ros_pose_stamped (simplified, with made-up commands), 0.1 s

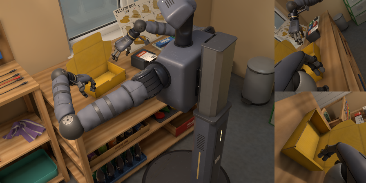R 570 -124 122, 39 -6 -92, 19 98 1, 69, tips 15 5 124, 24 89 126, 6 89 125, -10 40 66, -21 39 60. L 443 242 142, 2 -16 -99, -9 98 -17, 30, tips 14 -24 125, 24 -69 125, 7 -69 126, -10 -40 66, -21 -40 60. Base. Camera -571 940 1064, 55 -57 -62, -75 -66 -6
right_pose: {position: {x: 0.5697, y: -0.1238, z: 0.1220}, orientation: {x: 0.097, y: 0.975, z: -0.013, w: 0.201}}
right_gripper: {position: 0.0689}
right_thumb: {thumb_x: 0.0148, thumb_y: 0.0049, thumb_z: 0.1241}
right_index: {index_x: 0.0239, index_y: 0.0888, index_z: 0.1256}
right_middle: {middle_x: 0.0063, middle_y: 0.0889, middle_z: 0.1254}
right_ring: {ring_x: -0.0098, ring_y: 0.0399, ring_z: 0.0658}
right_little: {little_x: -0.0211, little_y: 0.0394, little_z: 0.0598}
left_pose: {position: {x: 0.4430, y: 0.2418, z: 0.1424}, orientation: {x: -0.047, y: 0.995, z: -0.083, w: 0.006}}
left_gripper: {position: 0.0301}
left_thumb: {thumb_x: 0.0145, thumb_y: -0.0240, thumb_z: 0.1247}
left_index: {index_x: 0.0238, index_y: -0.0689, index_z: 0.1249}
left_middle: {middle_x: 0.0065, middle_y: -0.0694, middle_z: 0.1256}
left_ring: {ring_x: -0.0099, ring_y: -0.0400, ring_z: 0.0661}
left_little: {little_x: -0.0211, little_y: -0.0395, little_z: 0.0596}
base: {forward: 0.0000, left: 0.0000, turn_left: 0.000}

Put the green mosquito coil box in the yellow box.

right_pose: {position: {x: 0.5663, y: -0.1751, z: 0.1238}, orientation: {x: 0.136, y: 0.972, z: -0.017, w: 0.193}}
right_gripper: {position: 0.0690}
right_thumb: {thumb_x: 0.0149, thumb_y: 0.0058, thumb_z: 0.1241}
right_index: {index_x: 0.0239, index_y: 0.0890, index_z: 0.1256}
right_middle: {middle_x: 0.0062, middle_y: 0.0891, middle_z: 0.1255}
right_ring: {ring_x: -0.0098, ring_y: 0.0399, ring_z: 0.0651}
right_little: {little_x: -0.0209, little_y: 0.0394, little_z: 0.0599}
left_pose: {position: {x: 0.4429, y: 0.2423, z: 0.1423}, orientation: {x: -0.047, y: 0.995, z: -0.083, w: 0.006}}
left_gripper: {position: 0.0300}
left_thumb: {thumb_x: 0.0146, thumb_y: -0.0241, thumb_z: 0.1248}
left_index: {index_x: 0.0238, index_y: -0.0690, index_z: 0.1249}
left_middle: {middle_x: 0.0066, middle_y: -0.0693, middle_z: 0.1256}
left_little: {little_x: -0.0216, little_y: -0.0395, little_z: 0.0588}
